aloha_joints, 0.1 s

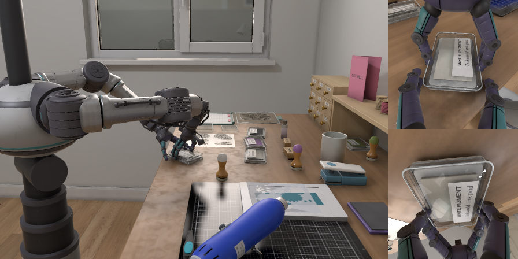R joints 91 21 73 62 -63 -65 -151, 429 -66 779, -3 35 -94, -100 -8 0, 63, tips 0 -38 96, 8 37 97, -8 37 97. L joints 100 6 35 68 29 -30 -22, 426 -38 772, 12 -76 -64, -99 -9 -7, 83, tips 0 51 96, 8 -49 97, -8 -47 97. Torso joints 212. Camera -267 -919 1176, 63 72 -28, 75 -66 0
[1.754, 0.098, 0.613, 1.178, 0.501, -0.525, -0.384, 1.00, 0.000, 0.051, 0.096, 0.008, -0.049, 0.097, -0.008, -0.047, 0.097, 1.591, 0.360, 1.269, 1.088, -1.098, -1.127, -2.627, 0.76, 0.000, -0.038, 0.096, 0.008, 0.037, 0.097, -0.008, 0.037, 0.097, 0.212]

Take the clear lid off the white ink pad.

[1.751, 0.099, 0.616, 1.181, 0.501, -0.515, -0.391, 0.93, 0.000, 0.045, 0.096, 0.008, -0.049, 0.097, -0.008, -0.033, 0.100, 1.591, 0.360, 1.270, 1.087, -1.097, -1.128, -2.628, 0.58, 0.000, 0.004, 0.084, 0.008, 0.001, 0.089, -0.008, 0.001, 0.089, 0.212]
